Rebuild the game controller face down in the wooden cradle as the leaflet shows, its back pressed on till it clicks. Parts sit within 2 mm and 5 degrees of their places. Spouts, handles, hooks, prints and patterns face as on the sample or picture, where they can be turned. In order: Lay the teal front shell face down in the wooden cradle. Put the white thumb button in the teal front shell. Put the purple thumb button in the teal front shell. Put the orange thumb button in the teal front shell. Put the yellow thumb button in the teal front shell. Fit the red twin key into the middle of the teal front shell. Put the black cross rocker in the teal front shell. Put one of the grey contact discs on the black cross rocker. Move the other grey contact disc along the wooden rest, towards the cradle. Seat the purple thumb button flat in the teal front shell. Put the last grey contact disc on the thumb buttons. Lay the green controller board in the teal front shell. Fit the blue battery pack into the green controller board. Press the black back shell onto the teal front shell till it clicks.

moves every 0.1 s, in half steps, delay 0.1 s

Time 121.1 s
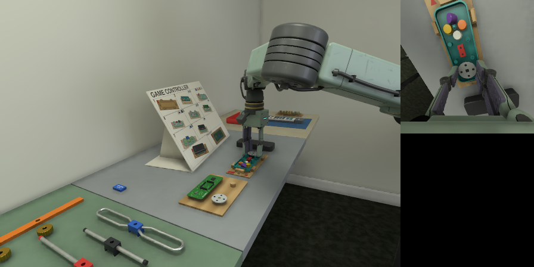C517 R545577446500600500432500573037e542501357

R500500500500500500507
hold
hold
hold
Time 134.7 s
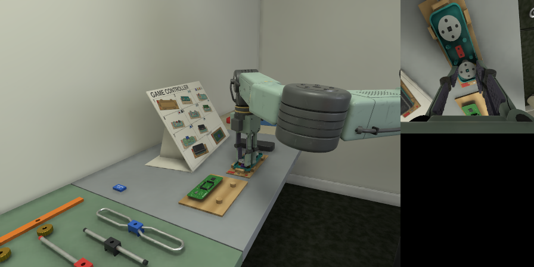C517 R533577429499600500563500422037e543523339

hold
hold
hold
R501498498501496498500
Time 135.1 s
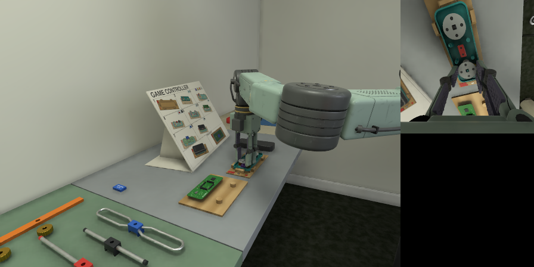C517 R533577429499600500568500427037e543523339

R499494497501494498500
R499494497
R500494500
hold
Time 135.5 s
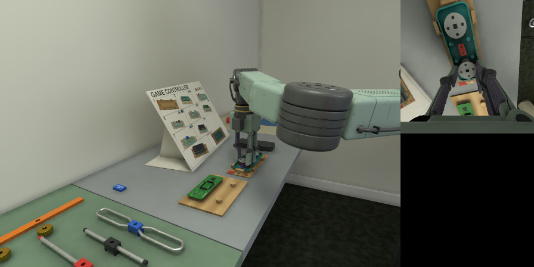C517 R533576428500600500570500428037e543522338

hold
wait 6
R500502500500502500500
R500504500500504500500
R500506500
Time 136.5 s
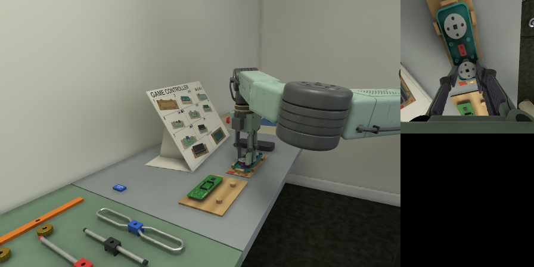C517 R533576428500600500569500428037e543522339

R500508500
hold
R500506500
hold
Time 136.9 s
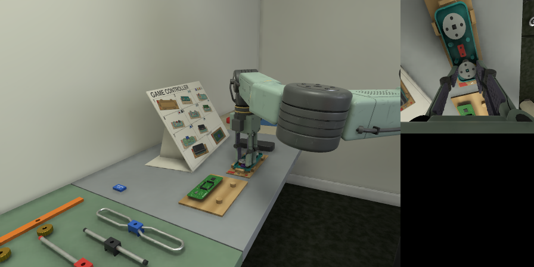C517 R533577428500600500568500427037e543523339

hold
hold
R499494497
R499480497
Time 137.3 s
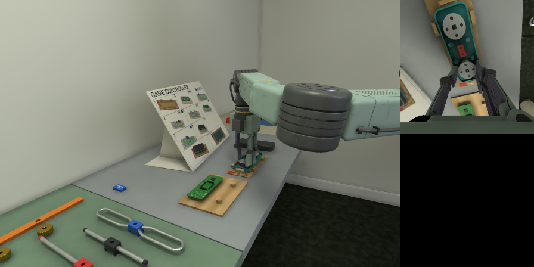C517 R533577428500600500568500427037e543523339

R495460492
R492448483
R481458455
R470476427
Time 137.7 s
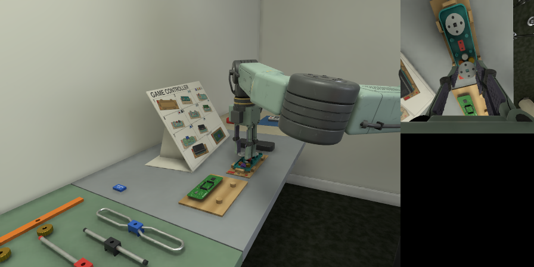C517 R532569426500600500568501427037e544519337

R460492405
R456498397
R457510405
R466524425497500501500
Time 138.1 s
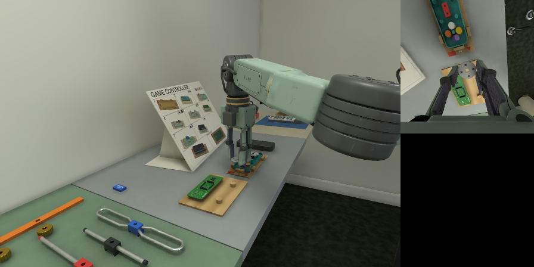C517 R524567406500600501569501427037e552520323

R479544454
R490556478
R497550493
R499534497
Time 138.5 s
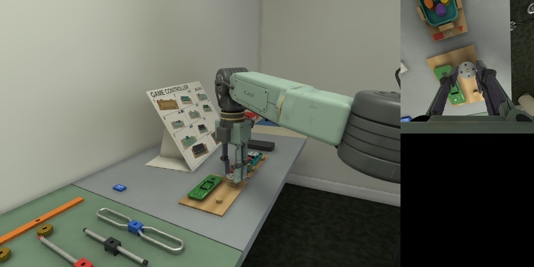C517 R520576398500600500568500427037e557524316

R500516500
hold
hold
hold
R500500500500500500510
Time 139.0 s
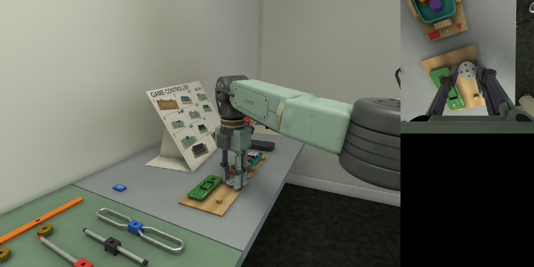C517 R520579398500600500568500427037e557526316

R500502500500500500508
hold
hold
hold
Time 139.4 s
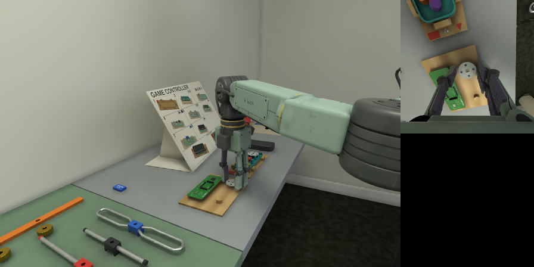C517 R520579398500600500568500427045e557526316

hold
R501476503
R503456507
R511452528500496500500
R523466554500492500500e471484539
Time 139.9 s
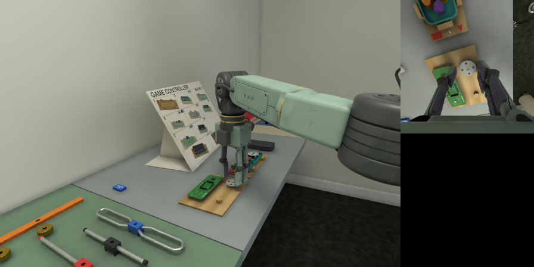C517 R520575398500600500568500427045e557524316

R534482582500484500500
R540494598500478500500
R540502595500478500500
R533506579501484498500
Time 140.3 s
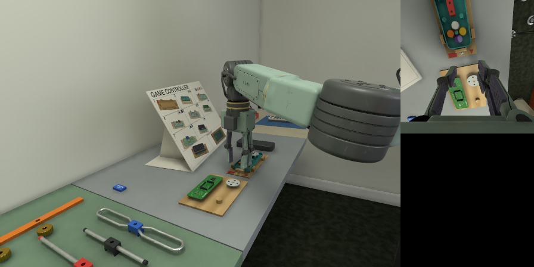C517 R526570413500600500576500435045e549521327

R522510551503490499500
R512516526
R505512510
R502506504
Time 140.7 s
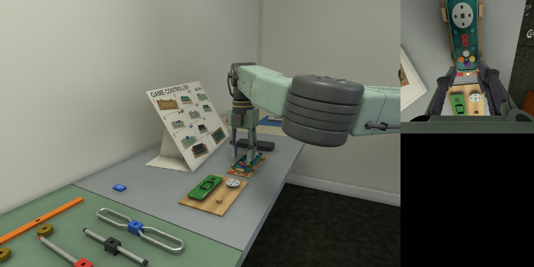C517 R531572425500600500581500441045e544520336

R499500502500500500500
hold
hold
hold
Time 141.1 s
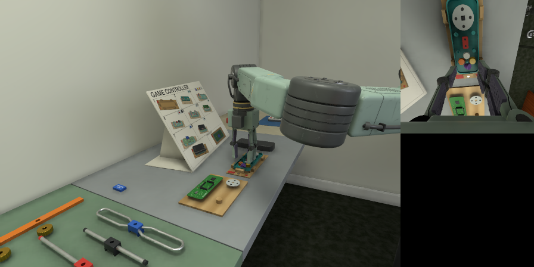C517 R532573426500600500581500441045e544520336

R481502493500480500500
R465506488500462500500
R470516488500466500500
R487522494500484500500
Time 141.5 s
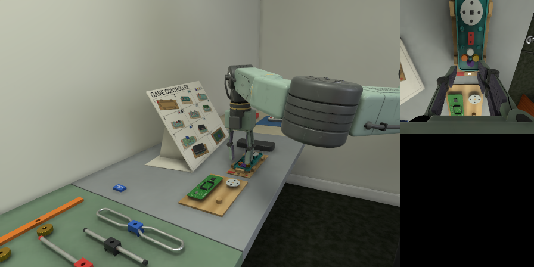C517 R528574424500600500588500452045e545520336

R497518498
R498508499500498500500
hold
hold
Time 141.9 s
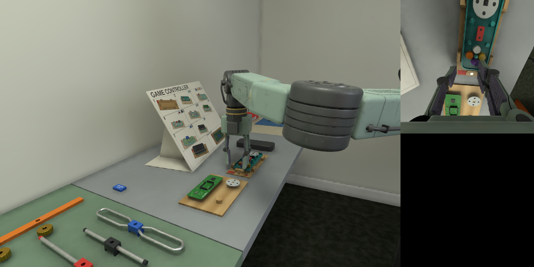C517 R526577424500600500591500459045e545522335

hold
R496498502
R492498505
R492498505
R493500503
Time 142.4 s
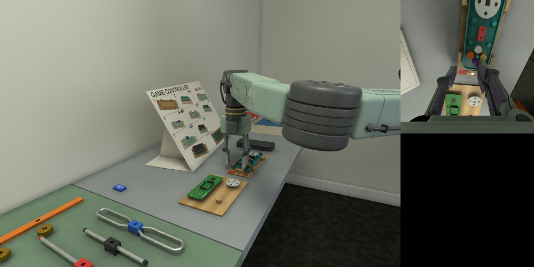C517 R526577424500600500591500459045e544521336

R496500502
R496498502
R494500501
R494500501
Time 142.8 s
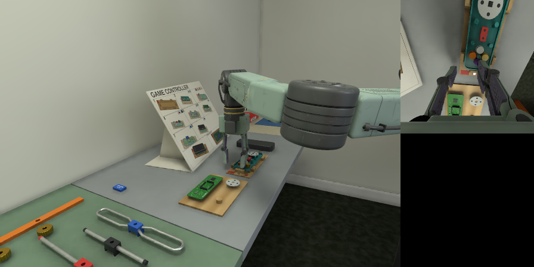C517 R525576425500600500591500459045e544521337

R494500501
R494500501
R494500501
R494502501
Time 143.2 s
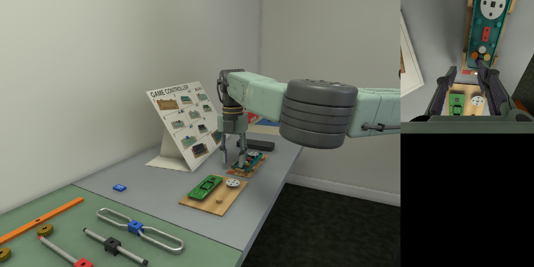C517 R524576425501600500591499459045e544521337

R494502501
R494502501
R493502500
R493502500
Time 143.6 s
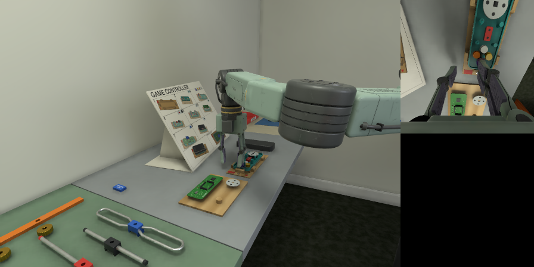C517 R523576425501600500591500459045e544521338

hold
hold
hold
R497502501
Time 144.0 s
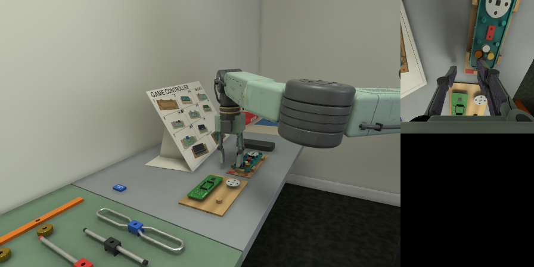C517 R522576425501600500591499459045e543521338

R496502500
R496498500
R499494502499502502500
R506484501499512502500
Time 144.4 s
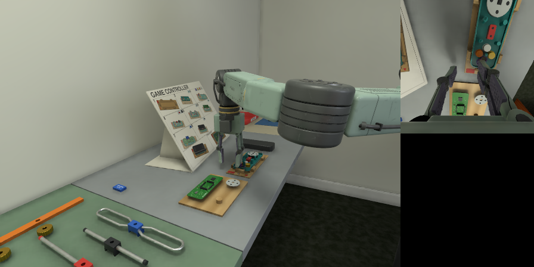C517 R521576425500600500591499459045e543521338

R512476503500528500500
R521480504500552500500
R528492504500572500500
R530500505500572500500e499516497
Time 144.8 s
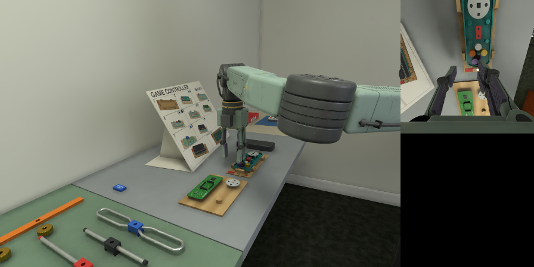C517 R524572426500600500578500437045e544519338

R528500504501558498500
R517500503501534498500
R507500500
hold
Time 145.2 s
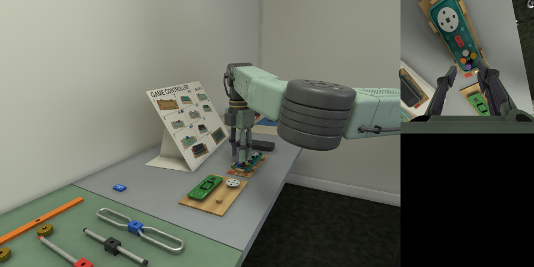C517 R529572426500600500551500414045e544522338

hold
hold
R500500500500500500477
hold
hold
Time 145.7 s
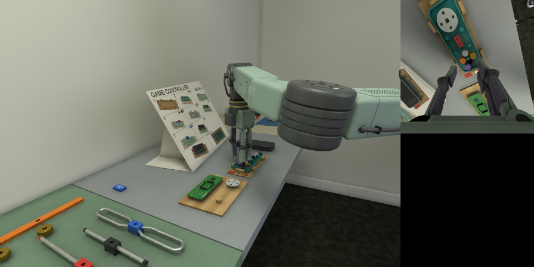C517 R529572426500600500551500414042e544522338

hold
hold
hold
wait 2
R500512500
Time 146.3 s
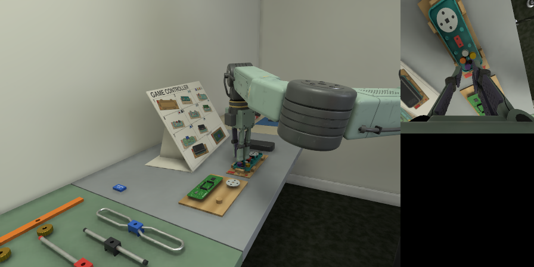C517 R529572426500600500551500414022e544522338

R499524497
R499526497
R501520498
R500510500
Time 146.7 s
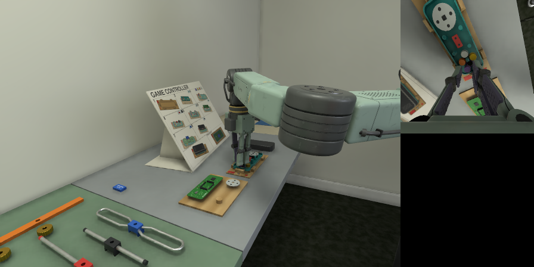C517 R529576426500600500551500414022e544524337

hold
hold
hold
R500500500499498502488
hold
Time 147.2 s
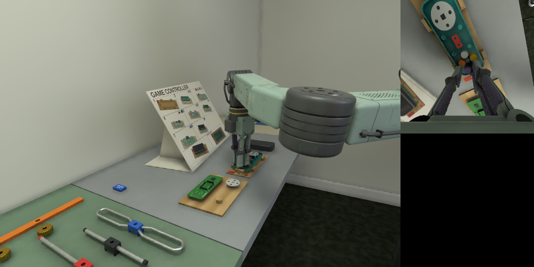C517 R529577426500600500551500414022e544524337

R500500500500500500500
hold
R500500500
hold
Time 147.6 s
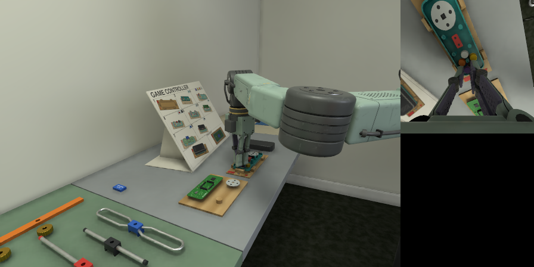C517 R529577426500600500551500414013e544524337

hold
R503492499500480500500
R507486500500460500500
R512486500500448500500
R513494498500446500500
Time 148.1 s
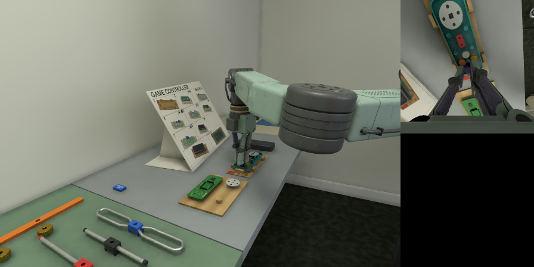C517 R530575426500600500566500425013e544523337

R510498499500464500500
hold
hold
hold
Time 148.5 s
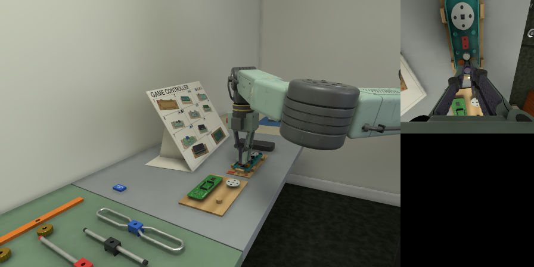C517 R531575426500600500580500440013e544521337

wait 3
R500504500
R500508500
R500512500
R500512500
R500510500
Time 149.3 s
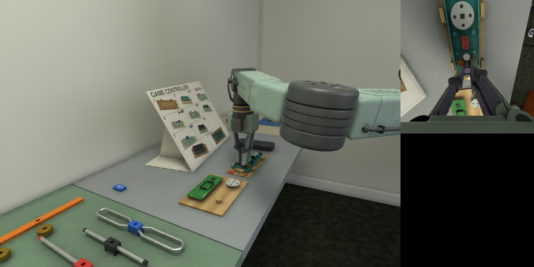C517 R531576426500600500580500440013e544522337

R500506500
hold
hold
R500500500
